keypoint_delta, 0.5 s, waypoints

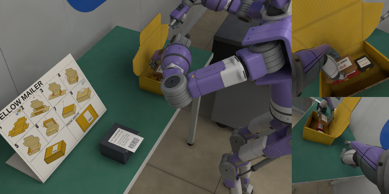R 164 919 1498, -6 100 -4, -82 -7 -57, 0, tips 26 84 88, 27 143 97, 5 40 64, -10 38 59. L 78 927 1185, 15 97 17, 89 -6 -45, 52, tips 14 -15 124, 20 -83 125, 4 -82 125, -13 -81 122. Base. Camera 1821, 0 69 72, 100 1 0

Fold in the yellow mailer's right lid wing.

R500500500t500500500i501503495m500500500r500500500 L500544498487502509514499496t503462488i501523496m500513498r500507499 B500500500
